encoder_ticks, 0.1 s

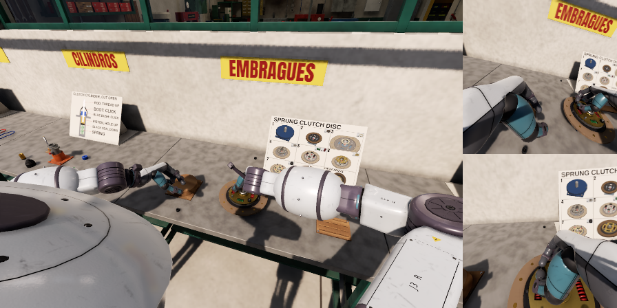R joints 124 43 -106 113 40 -53 122, 791 -29 54, 16 54 -83, 95 -33 -3, 2, tips 25 41 133, 27 71 135, 8 56 79. L joints 100 75 -75 130 52 -39 95, 668 181 120, 13 -69 -71, -98 -19 0, 15, tips 22 -33 153, 23 -83 155, 8 -55 92. Torso joints 368. Base. Camera 113 -175 704, 80 20 -57, 23 -97 -2
3462,2542,846,3329,2507,1450,3431,2,25,41,133,27,71,135,8,56,79,3182,2901,1195,3523,2640,1608,3131,15,22,-33,153,23,-83,155,8,-55,92,368,0,0,2048

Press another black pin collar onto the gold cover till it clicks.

3465,2543,849,3331,2512,1448,3428,0,25,45,132,28,67,134,8,55,79,3182,2901,1195,3524,2640,1608,3131,14,22,-34,153,23,-83,155,8,-55,93,368,0,0,2048
